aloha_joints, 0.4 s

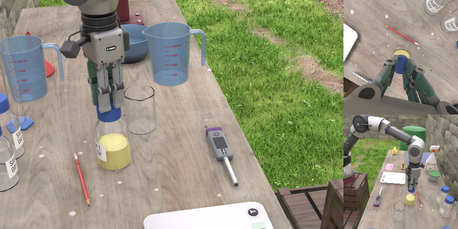R joints 107 35 74 0 70 141, 6 -680 160, 0 -1 -100, -93 -37 0, 23. Camera 825 -664 608, -85 11 -52, 15 99 -3
[1.868, 0.619, 1.288, 0.004, 1.228, 2.461, 0.21]

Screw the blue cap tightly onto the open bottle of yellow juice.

[1.865, 0.633, 1.326, 0.002, 1.182, 2.744, 0.21]
